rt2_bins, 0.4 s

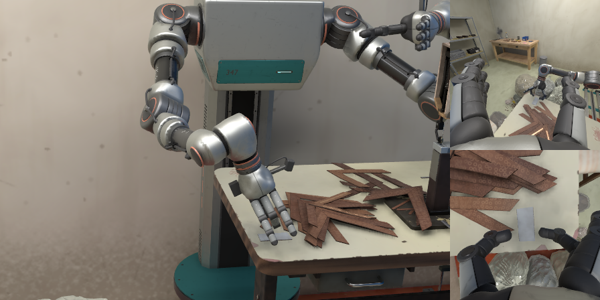R 712 -113 39, 2 42 -91, 100 0 2, 42, tips 0 -31 129, 23 102 129, 0 29 130, -23 102 129. L 619 170 452, 53 -84 -7, -84 -52 -12, 126, tips 0 76 145, 23 -74 147, 0 -74 147, -23 -74 147. Camera 2204 -585 772, -92 22 -34, 21 98 5

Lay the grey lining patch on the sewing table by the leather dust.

0 129 139 109 128 128 128 169 128 128 128 128 128 128 128 128 128 128 128 128 128 128 128 128 128 128 0 128 128 128 128 128 128 128 128 128 128 128 128
